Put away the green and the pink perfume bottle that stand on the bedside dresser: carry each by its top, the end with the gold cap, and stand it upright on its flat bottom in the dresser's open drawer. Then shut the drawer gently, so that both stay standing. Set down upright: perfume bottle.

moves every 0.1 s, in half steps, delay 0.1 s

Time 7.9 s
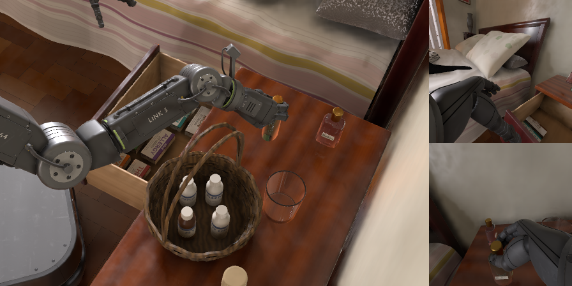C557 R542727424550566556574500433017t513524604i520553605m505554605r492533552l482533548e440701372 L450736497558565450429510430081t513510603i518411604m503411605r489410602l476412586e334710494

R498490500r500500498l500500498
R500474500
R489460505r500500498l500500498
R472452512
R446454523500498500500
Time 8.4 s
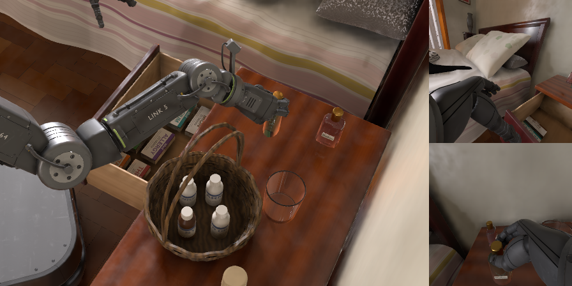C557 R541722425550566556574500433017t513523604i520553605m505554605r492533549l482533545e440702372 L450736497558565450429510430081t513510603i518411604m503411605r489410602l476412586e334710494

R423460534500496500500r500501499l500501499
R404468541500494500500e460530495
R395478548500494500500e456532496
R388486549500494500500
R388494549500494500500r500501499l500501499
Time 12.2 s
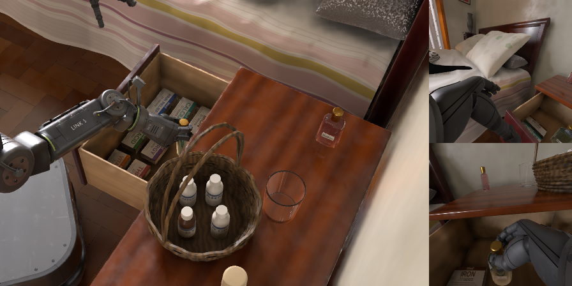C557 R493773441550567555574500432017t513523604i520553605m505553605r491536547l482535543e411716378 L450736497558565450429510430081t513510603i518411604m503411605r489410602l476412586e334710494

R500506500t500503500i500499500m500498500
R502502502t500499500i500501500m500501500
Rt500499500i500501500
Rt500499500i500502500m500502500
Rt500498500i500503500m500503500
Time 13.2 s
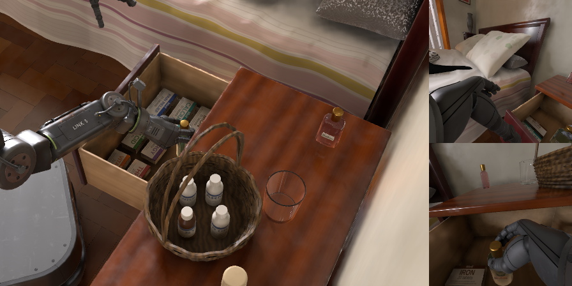C557 R493775441550567555574500432032t513517605i520561605m505562605r492534551l482534546e411716379 L450736497558565450429510430081t513510603i518411604m503411605r489410602l476412586e334710494

R497486495t499495500i500505500m500504500r500500502
R493466493i500505500m500505500l501499502
R487438492r500500502l500500501
R480408495500502500500t500498500r500500502l500500501e477506461
R484386496502502498500e483504463
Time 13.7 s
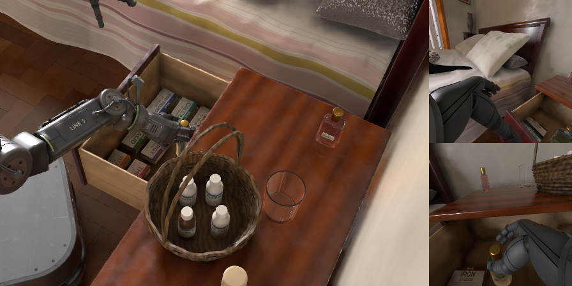C557 R492768440550567555574500432041t512513605i520566605m505566605r492534554l482533549e408717374 L450736497558565450429510430081t513510603i518411604m503411605r489410602l476412586e334710494

R497374495503502496500e494502469
R516374488503502494500t500496500i500504500m500504500r500500501e507498475
R535376479503500494500e521496477
R548380470503500494500e534492476
R555384463505498495500e542488473
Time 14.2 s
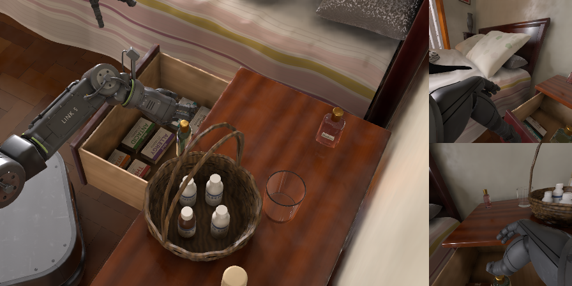C557 R494742438552565555573499431048t512509605i520569605m505570605r492534555l482533550e410717368 L450736497558565450429510430081t513510603i518411604m503411605r489410602l476412586e334710494

R562386462505498495500i500501500e550484475
R566390461503498494500e554480477
R568392459503498494500e559476482
R572394459503500494500e563474484
R574398458503500494500e566470487
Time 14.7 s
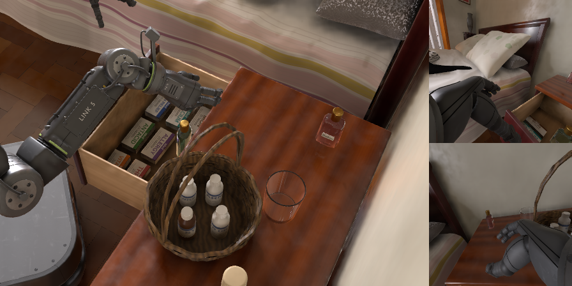C557 R508718430554562557574498432050t512508605i520570605m505571605r492534556l482533550e422712364 L450736497558565450429510430081t513510603i518411604m503411605r489410602l476412586e334710494

R578400460503500496500e570466493
R580402460502502498500e571460498
R584404463502502498500e572454504
R588406464502504498500e574448508
R591408466500506500500
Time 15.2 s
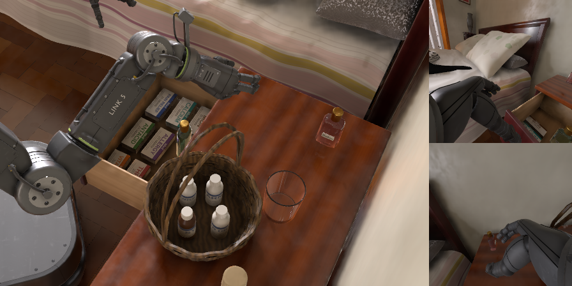C557 R525698422555560558573498432050t512508605i520570605m505571605r492534556l482533550e437704363 L450736497558565450429510430081t513510603i518411604m503411605r489410602l476412586e334710494

R595412469500508502500
R599418473499510504500
R604424476497512504500
R608428480497514504500
R605438484497514506500
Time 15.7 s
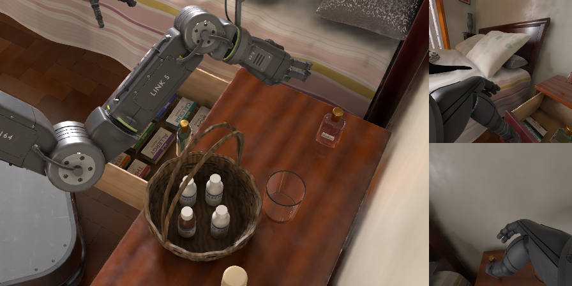C557 R547680415558562554569499427050t512508605i520570605m505571605r492534556l482533550e453688370 L450736497558565450429510430081t513510603i518411604m503411605r489410602l476412586e334710494

R598452491497514506500
R581472495497512504500
R557492500497510504500
R532502502
R514504502
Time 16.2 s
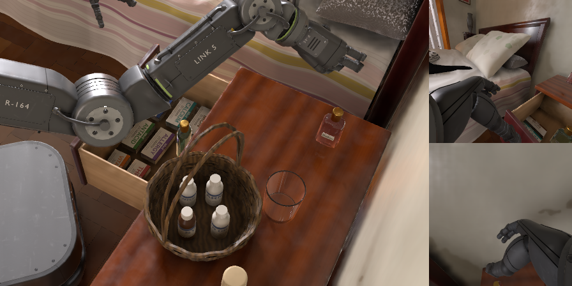C557 R565673414559565548562501422050t512508605i520571605m505571605r492534556l482533550e462673379 L450736497558565450429510430081t513510603i518411604m503411605r489410602l476412586e334710494

hold
hold
hold
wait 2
R496500499
hold
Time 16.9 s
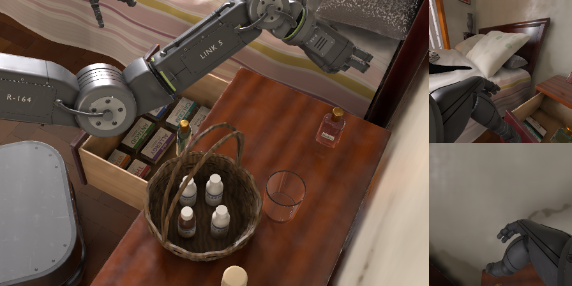C557 R567674414560565547562501421050t512508605i520571605m505571605r492534556l482533550e462672380 L450736497558565450429510430081t513510603i518411604m503411605r489410602l476412586e333710494

hold
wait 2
R496504497e503504494 L498506498e502506502
R496514497e503514494 L498516498e502518502
R498528498e503526496 L498528500e502530500
R498542500e500540500 L498540500e502542500
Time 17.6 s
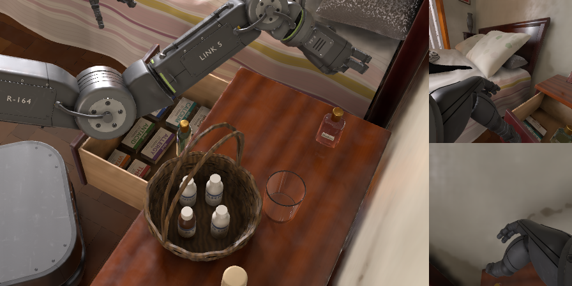C557 R566675414560565547562501421050t512508605i520571605m505571605r492534556l482533550e462674379 L450738497558565450429510430081t513510603i518411604m503411605r489410602l476412586e333712494

R498554500e500550502 L500552500e502550500
R498562498e498556502 L500562500e502554500
R498560498e498556502 L500562500e502554500
R498556498e500552500 L498556498e502552500
R498548500e502548500 L498550498e502552500
